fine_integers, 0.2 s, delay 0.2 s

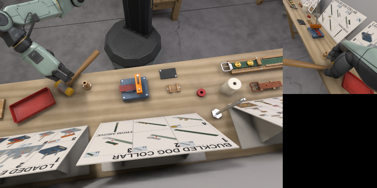R 746 163 85, -17 4 -98, 32 95 -2, 40, tips 19 27 149, 30 86 150, 8 86 150, -14 48 80. Base. Camera 866 622 708, -29 -18 -94, -50 87 -1
74593,16296,8523,-4818,-29238,-171,3995,1943,2665,14887,3048,8557,15001,799,8584,14988,-1389,4824,8006,0,0,0

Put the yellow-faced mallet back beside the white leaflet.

76699,16849,6655,-728,-31313,10,4023,1994,2676,14823,3068,8604,15017,796,8604,14994,-1391,4823,8017,4,0,4
